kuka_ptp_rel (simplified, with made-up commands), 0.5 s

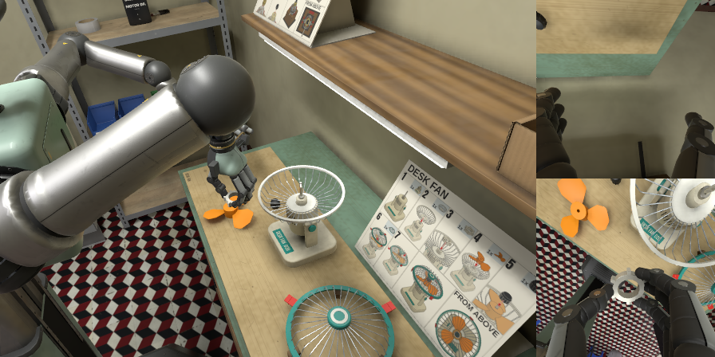R joints 114 9 -108 108 -69 19 -124, 442 17 260, 0 1 -100, 67 -74 -1, 39, tips 0 -25 144, 23 22 145, 0 32 147, -23 17 144. L joints 111 79 -124 129 -40 -44 29, 572 376 255, 76 11 -64, -3 99 13, 126, tips 0 92 134, 23 -91 135, 0 -90 136, -23 -90 136. Torso joints 802. Base. Camera 310 -695 850, 24 75 -61, 92 -37 -10

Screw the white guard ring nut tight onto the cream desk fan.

R: PTP_REL {A1 2.10, A2 -6.41, A3 -8.87, A4 -27.51, A5 -0.41, A6 12.08, A7 -24.69}
R: GRIP(23.8)
R: SET_thumb({thumb_x 0.0, thumb_y -1.6, thumb_z 0.6})
R: SET_ring({ring_x 0.0, ring_y 1.0, ring_z 0.4})
L: PTP_REL {A1 0.03, A2 0.03, A3 0.01, A4 0.08, A5 -0.05, A6 -0.05, A7 0.04}
